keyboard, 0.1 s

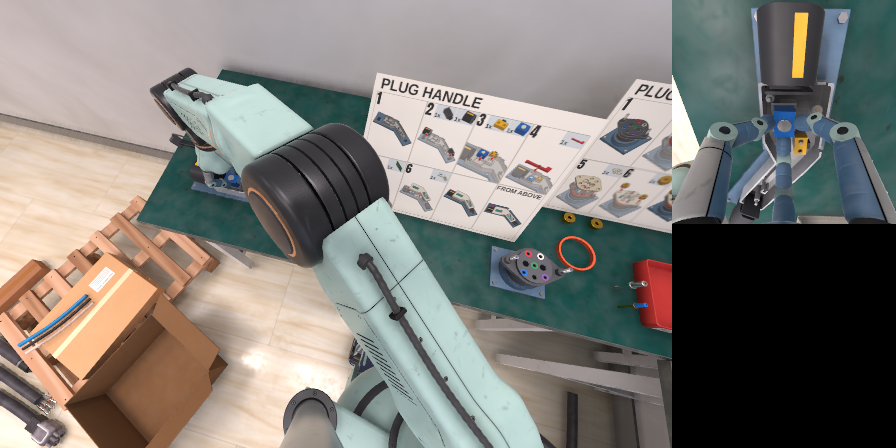R -257 587 352, -4 100 1, 69 2 72, 21, tips 0 -19 146, 18 11 146, -13 7 146. Base. Camera 642, 0 93 36, 100 0 0

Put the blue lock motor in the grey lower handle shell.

> x15 thumb 1 -3 1 index 3 1 1 middle -2 0 1
